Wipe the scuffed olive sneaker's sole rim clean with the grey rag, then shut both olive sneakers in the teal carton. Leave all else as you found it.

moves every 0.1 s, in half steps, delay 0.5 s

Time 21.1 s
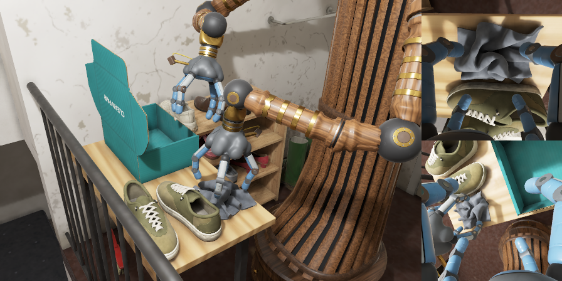C531 R489639528479588458555546570145t500418679i582500679m500582679r418500679e501591661 L511675486486599497597513482125t500573679i572500679m500428679r428500679e616617449

Lt500495500i495500500m500505500r505500500
L502506500t500495500i495500500m500505500r505500500
Lt500495500i495500500m500505500r505500500
Lt500495500i495500500m500505500r505500500
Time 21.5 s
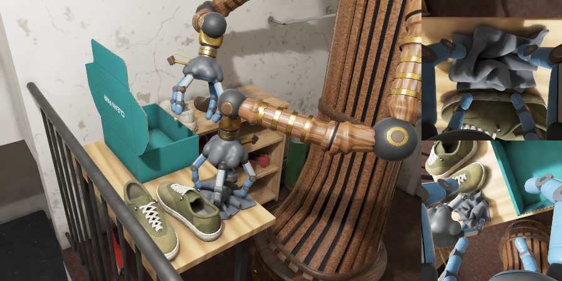C531 R489639528479588458555546570145t500418679i582500679m500582679r418500679e501591661 L510686486493600498598506482115t500568679i568500679m500432679r432500679e613617451

Lt500495500i495500500m500505500r505500500
Lt500501500i494500500m500505500r505500500
Lt500501500i494500500m500506500r505500500
Li494500500m500506500r506500500
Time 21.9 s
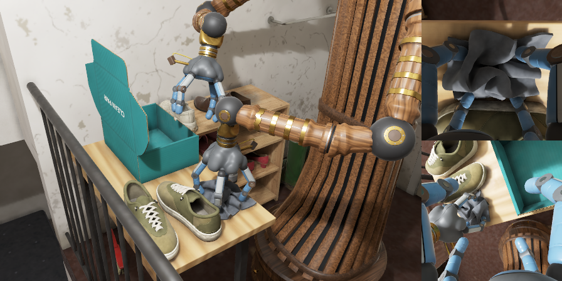C531 R489639528479588458555546570145t500418679i582500679m500582679r418500679e501591661 L511688485495600497598505482106t500564679i562500679m500438679r438500679e612617451

Li494500500m500506500r506500500
Li494500500m500506500r506500500
Li494500500m500506500r506500500
Li494500500m500506500r506500500
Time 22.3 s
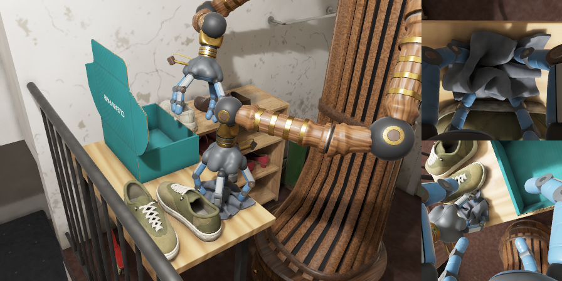C531 R489639528479588458555546570145t500418679i582500679m500582679r418500679e501591661 L511688486495600497598504482099t500562679i557500679m500443679r443500679e612617451

Li494500500m500506500r506500500
Li494500500m500506500r506500500
Li494500500m500506500r506500500
Li494500500m500506500r506500500
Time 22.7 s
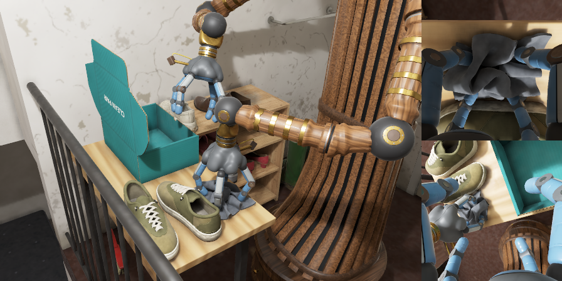C531 R489639528479588458555546570145t500418679i582500679m500582679r418500679e501591661 L511688486495600497598505482093t500563678i551500679m500450679r449500679e612617451

Li494500500m500506500r506500500
Li494500500m500506500r506500500
Li494500500m500506500r506500500
Li494500500m500506500r506500500
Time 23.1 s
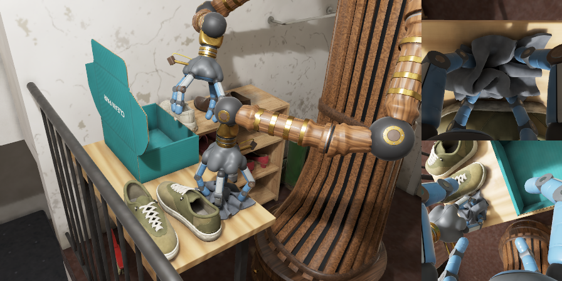C531 R489639528479588458555546570145t500418679i582500679m500582679r418500679e501591661 L511688486495600497598505482087t500563678i544500679m500456679r456500679e612617451

Li494500499m500506499r506500499
Li493500499m500506499r506500499
Li494500500m500506500r506500500
Li495500500m500505500r505500500
